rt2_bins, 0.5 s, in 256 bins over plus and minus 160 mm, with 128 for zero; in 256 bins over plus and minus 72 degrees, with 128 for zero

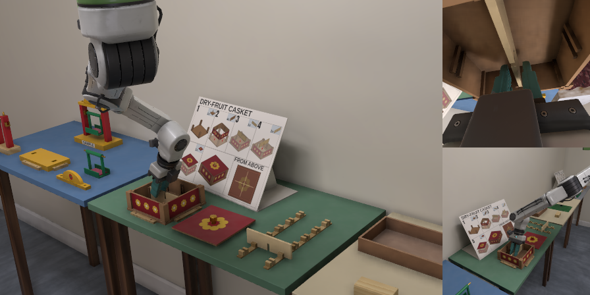R 708 472 48, -3 45 -89, -100 -7 0, 21. Base. Camera -265 -908 810, 63 69 -35, 72 -69 -6

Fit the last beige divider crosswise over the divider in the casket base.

0 128 121 149 127 128 128 195 128 128 128
